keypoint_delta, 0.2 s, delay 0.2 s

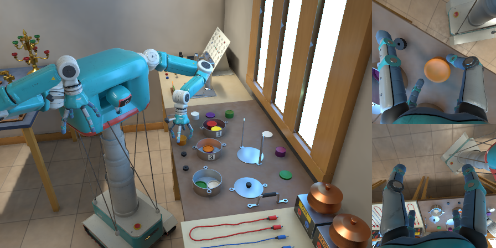R -400 599 963, 0 100 0, 67 0 74, 126, tips 0 -73 123, 72 0 123, 0 72 123, -72 0 123. L -51 934 1338, -3 97 -24, -99 1 15, 67, tips 0 40 123, 92 0 112, 0 -40 123, -94 0 111. Base. Camera 1761, -1 54 84, 100 3 0

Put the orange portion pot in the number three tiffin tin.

R500500500 L500512501517500496484500501t500491500i504500496m500509500r497500498 B500500500
